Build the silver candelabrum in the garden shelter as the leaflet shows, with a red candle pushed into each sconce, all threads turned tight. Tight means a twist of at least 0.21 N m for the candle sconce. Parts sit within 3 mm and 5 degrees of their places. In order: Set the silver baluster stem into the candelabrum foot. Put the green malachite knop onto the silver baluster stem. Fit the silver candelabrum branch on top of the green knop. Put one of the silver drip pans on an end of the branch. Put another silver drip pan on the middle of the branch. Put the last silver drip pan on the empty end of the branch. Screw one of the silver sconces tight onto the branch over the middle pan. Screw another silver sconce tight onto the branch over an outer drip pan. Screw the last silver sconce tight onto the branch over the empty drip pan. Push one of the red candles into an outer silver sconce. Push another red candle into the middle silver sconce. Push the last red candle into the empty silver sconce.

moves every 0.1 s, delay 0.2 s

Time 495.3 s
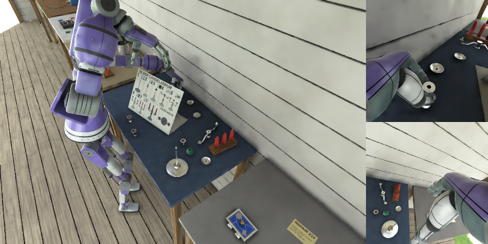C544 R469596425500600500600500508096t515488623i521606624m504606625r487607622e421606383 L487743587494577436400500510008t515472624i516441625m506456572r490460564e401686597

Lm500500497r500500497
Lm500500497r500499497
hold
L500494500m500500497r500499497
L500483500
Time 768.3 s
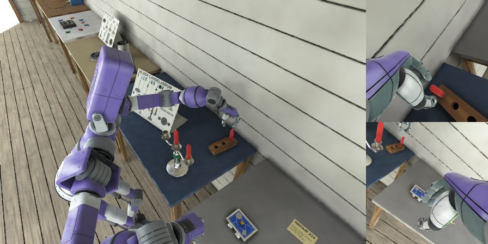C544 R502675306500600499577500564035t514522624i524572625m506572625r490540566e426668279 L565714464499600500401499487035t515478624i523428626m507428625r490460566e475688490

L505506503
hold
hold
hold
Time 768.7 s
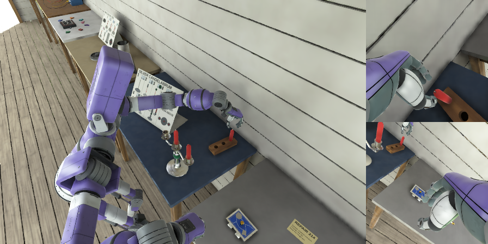C544 R502675306500600499577500564035t514522624i524572625m506572625r490540566e426668279 L571720467499600500402499482035t515478624i523428626m507428625r490460566e477688486

hold
hold
L501500499
hold
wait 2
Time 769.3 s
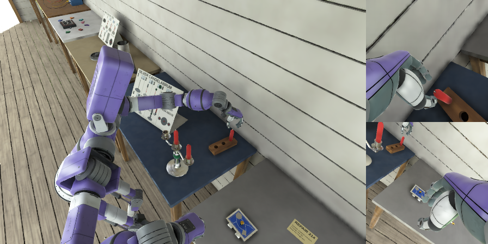C544 R502675306500600499577500564035t514522624i524572625m506572625r490540566e426668279 L571720467499600500402500482035t515478624i523428626m507428625r490460566e477688486

L500507500
L500514500
L500520500
L500522500
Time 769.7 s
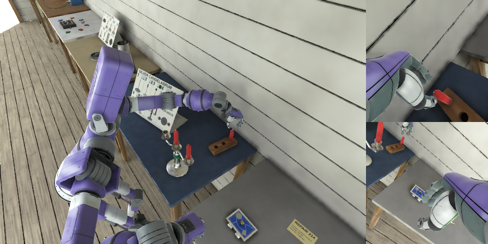C544 R502675306500600499577500564035t514522624i524572625m506572625r490540566e426668279 L571721467500600500402500482035t515478624i523428626m507428625r490460566e477688486

L500524500
L500522500
L500518500
L500513500
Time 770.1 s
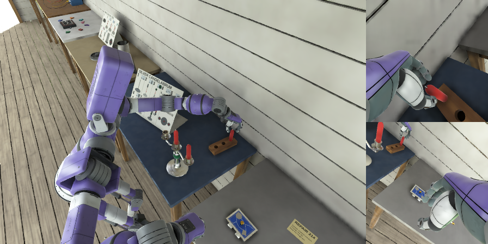C544 R502675306500600499577500564035t514522624i524572625m506572625r490540566e426668279 L571730467499600500402499482035t515478624i523428626m507428625r490460566e476693485

L500507500
hold
hold
Lt500497500i500503500m500503500
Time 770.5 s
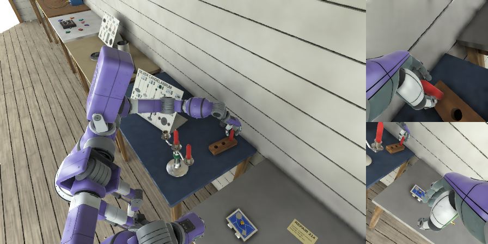C544 R502675306500600499577500564035t514522624i524572625m506572625r490540566e426668279 L571736467499600500402500482035t515478624i523428626m507428625r490460566e476695485

Lt500495500i500505500m500505500
Li500505500m500505500
Lt500496500i500505500m500505500
Lt500496500i500505500m500505500
Lt500496500i500506500m500505500
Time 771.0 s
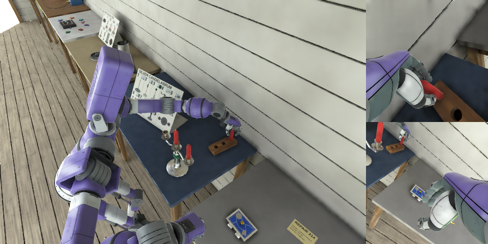C544 R502675306500600499577500564035t514522624i524572625m506572625r490540566e426668279 L571736467499600500402500482027t515474624i523433626m507433625r490460566e476695485

Lt500496500i500506500m500506500
Lt500496500i500506500m500506500
Lt500499500i500502500m500501500
Lt500493498i500503498m500502498r500500499
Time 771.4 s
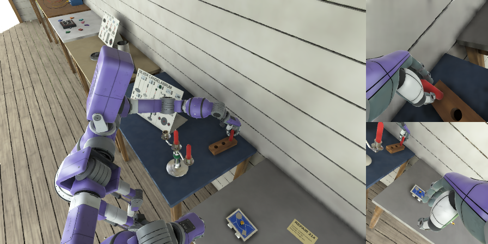C544 R502675306500600499577500564035t514522624i524572625m506572625r490540566e426668279 L571736467499600500402500482017t515471624i524439626m507439626r490460566e476695485

Lt501486496i499505498m499505497r500500497
Lt502483494i499507497m499507496
Lt502485495r500500497
Lt502485495i498509497m500508497r500500497
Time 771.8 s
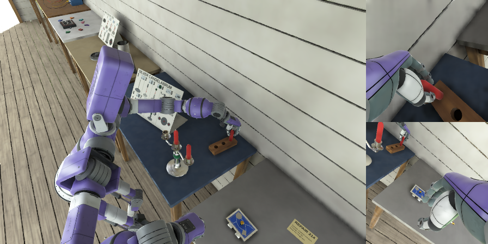C544 R502675306500600499577500564035t514522624i524572625m506572625r490540566e426668279 L571736467499600500402500482015t515470624i524440625m506440625r490460564e476695485

hold
Lr500500497
hold
L500498500t501485496r500499497
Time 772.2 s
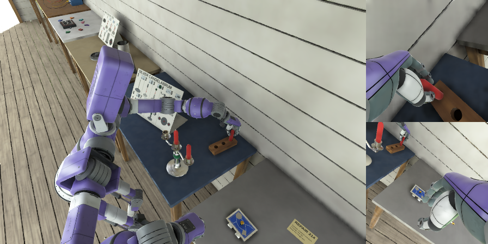C544 R502675306500600499577500564035t514522624i524572625m506572625r490540566e426668279 L571736467499600500402500482013t515469624i524440625m506440625r490460561e476695485

L500489500
L500478500
L500466500500502500500r500499499
L499458499500505500500
